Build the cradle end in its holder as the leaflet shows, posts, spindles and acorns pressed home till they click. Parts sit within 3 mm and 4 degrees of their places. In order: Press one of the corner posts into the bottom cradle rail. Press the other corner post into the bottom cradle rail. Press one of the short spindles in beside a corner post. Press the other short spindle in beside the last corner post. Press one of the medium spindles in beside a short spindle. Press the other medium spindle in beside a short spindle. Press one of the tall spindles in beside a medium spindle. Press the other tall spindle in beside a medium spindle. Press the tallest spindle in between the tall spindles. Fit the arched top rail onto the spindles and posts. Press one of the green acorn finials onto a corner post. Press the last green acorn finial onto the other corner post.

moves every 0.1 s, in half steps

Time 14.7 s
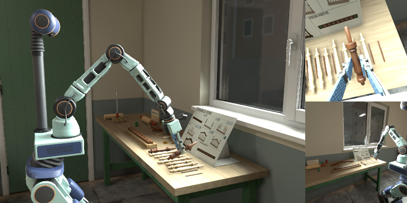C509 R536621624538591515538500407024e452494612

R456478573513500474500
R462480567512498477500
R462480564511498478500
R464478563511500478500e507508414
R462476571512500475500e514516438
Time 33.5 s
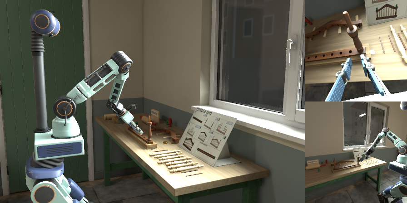C509 R478618706553576539551508415030e458504622

R556508412484504525500
R563512415484506525500e491470439
R568514421484506525500e497484449
R572516428484506525500e510504456
R576518431484506525500e527526453
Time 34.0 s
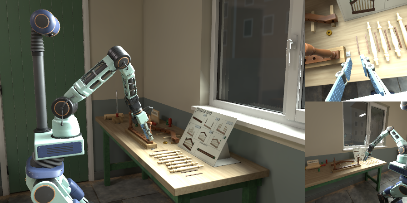C509 R496622684535591524545506411030e457499605

R579520431482504526500e542548447
R580522433482504526500e549564448
R576524435484504525500
R575524433483504523500
R574520436485504522500
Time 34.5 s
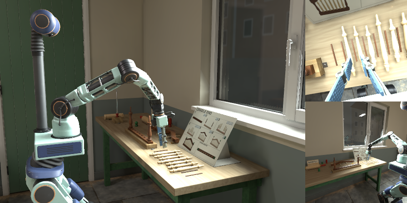C509 R517628665512599508540503408030e469515593

R570518441487504521500
R556516453488504516500
R539512467490502510500
R520506482494502506500
hold
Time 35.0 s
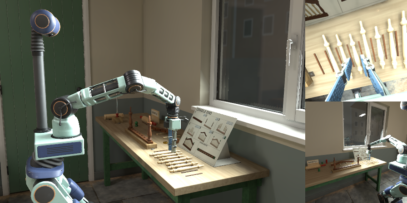C509 R528631656499600500537501407030e475528594

hold
hold
hold
R500514500499498498500
R500528500
